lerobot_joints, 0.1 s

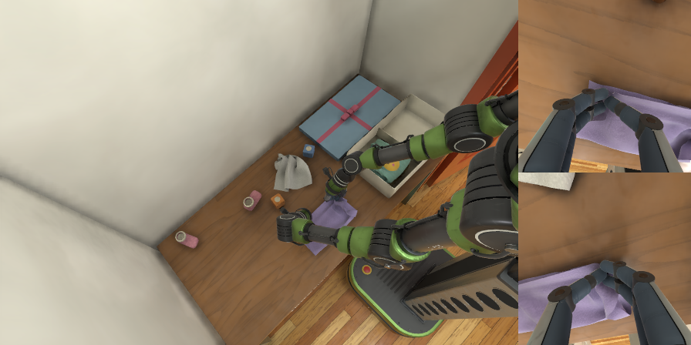R joints -40 22 32 51 -32 100, 426 130 30, 2 0 -100, -15 -99 0, 0, tips 0 -6 144, 12 2 146, -12 3 146. L joints 27 6 56 39 -78 60, 420 318 31, 1 1 -100, 19 -98 0, 0, tips 0 8 144, 12 -3 146, -12 -4 146. Torso joints 835. Base. Camera 155 529 1257, 42 -18 -89, -65 -75 -15
{"right_j1.pos": -40.4, "right_j2.pos": 22.4, "right_j3.pos": 31.9, "right_j4.pos": 51.0, "right_j5.pos": -31.8, "right_j6.pos": 99.7, "right_grip.pos": 0, "right_thumb_x.pos": 0.0, "right_thumb_y.pos": -6.0, "right_thumb_z.pos": 144.3, "right_index_x.pos": 11.5, "right_index_y.pos": 2.4, "right_index_z.pos": 146.1, "right_middle_x.pos": -11.5, "right_middle_y.pos": 2.9, "right_middle_z.pos": 145.6, "left_j1.pos": 26.9, "left_j2.pos": 6.2, "left_j3.pos": 56.0, "left_j4.pos": 39.1, "left_j5.pos": -77.8, "left_j6.pos": 60.0, "left_grip.pos": 0, "left_thumb_x.pos": 0.0, "left_thumb_y.pos": 8.0, "left_thumb_z.pos": 144.4, "left_index_x.pos": 11.5, "left_index_y.pos": -3.4, "left_index_z.pos": 145.6, "left_middle_x.pos": -11.5, "left_middle_y.pos": -4.1, "left_middle_z.pos": 146.2, "t1.pos": 834.8, "forward.pos": 0.0, "left.pos": 0.0, "turn_left.pos": 0.0}

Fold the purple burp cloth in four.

{"right_j1.pos": -40.1, "right_j2.pos": 23.8, "right_j3.pos": 28.9, "right_j4.pos": 53.0, "right_j5.pos": -31.3, "right_j6.pos": 97.5, "right_grip.pos": 0, "right_thumb_x.pos": 0.0, "right_thumb_y.pos": 15.8, "right_thumb_z.pos": 131.7, "right_index_x.pos": 11.5, "right_index_y.pos": -15.0, "right_index_z.pos": 136.4, "right_middle_x.pos": -11.5, "right_middle_y.pos": -13.0, "right_middle_z.pos": 137.0, "left_j1.pos": 26.8, "left_j2.pos": 7.1, "left_j3.pos": 54.3, "left_j4.pos": 38.9, "left_j5.pos": -77.5, "left_j6.pos": 60.1, "left_grip.pos": 0, "left_thumb_x.pos": 0.0, "left_thumb_y.pos": -13.5, "left_thumb_z.pos": 133.0, "left_index_x.pos": 11.5, "left_index_y.pos": 12.4, "left_index_z.pos": 137.2, "left_middle_x.pos": -11.5, "left_middle_y.pos": 13.2, "left_middle_z.pos": 137.4, "t1.pos": 834.8, "forward.pos": 0.0, "left.pos": -0.2, "turn_left.pos": 0.0}
